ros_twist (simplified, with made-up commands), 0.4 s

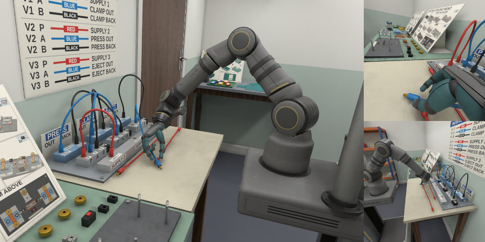R 446 77 29, -42 40 -82, 66 75 3, 10, tips 13 23 104, 13 56 105, 5 37 62. Base. Camera 173 791 402, 25 -92 -31, -96 -29 7

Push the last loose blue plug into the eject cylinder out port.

twist: {linear: {x: -0.014, y: 0.013, z: -0.030}, angular: {x: -0.02, y: -0.03, z: -0.03}}
gripper: {position: 0.004}
thumb: {thumb_x: 0.000, thumb_y: 0.009, thumb_z: 0.000}
index: {index_x: 0.002, index_y: -0.011, index_z: 0.001}
middle: {middle_x: 0.000, middle_y: 0.000, middle_z: 0.000}
cmd_vel: {linear: {x: 0.000, y: 0.000}, angular: {z: 0.000}}
